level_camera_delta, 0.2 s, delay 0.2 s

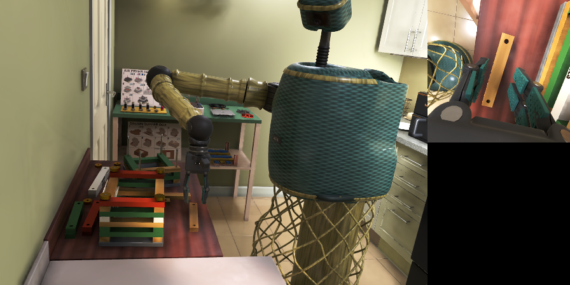R -15 541 1162, 1 98 -18, -100 0 -7, 46. Base. Camera 626, 2 29 96, 100 -9 0

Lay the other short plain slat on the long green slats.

R500552499500500500500 B500500500
